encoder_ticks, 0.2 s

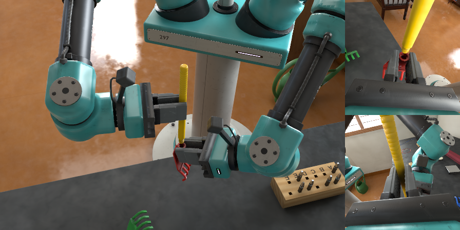R joints -9 62 56 66 96 66, 683 52 1029, -43 90 0, 90 43 1, 13. L joints 1 55 79 60 66 53, 680 65 901, 0 -95 -30, -100 0 1, 17. Camera 1173 196 1544, -66 -21 -72, -31 95 1
1941,2754,2685,2795,3138,2800,13,2063,2674,2942,2734,2800,2649,17

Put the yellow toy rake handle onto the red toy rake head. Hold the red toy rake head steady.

1941,2754,2685,2797,3138,2803,0,2063,2674,2942,2734,2800,2649,0
